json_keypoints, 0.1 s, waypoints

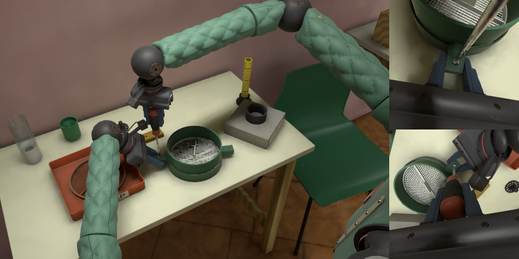R 775 69 202, -1 -1 -100, 93 36 -1, 28. L 775 70 27, -49 -52 -70, -72 69 0, 26. Camera 190 665 940, 43 -59 -68, -81 -59 -1
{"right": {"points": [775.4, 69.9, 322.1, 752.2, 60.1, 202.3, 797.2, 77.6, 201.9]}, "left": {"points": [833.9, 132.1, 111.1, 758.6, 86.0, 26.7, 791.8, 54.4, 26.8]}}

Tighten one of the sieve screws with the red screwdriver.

{"right": {"points": [774.6, 70.9, 322.8, 771.8, 60.3, 202.8, 777.8, 79.4, 202.7]}, "left": {"points": [833.2, 131.2, 111.9, 767.9, 76.6, 26.8, 782.5, 62.9, 26.7]}}
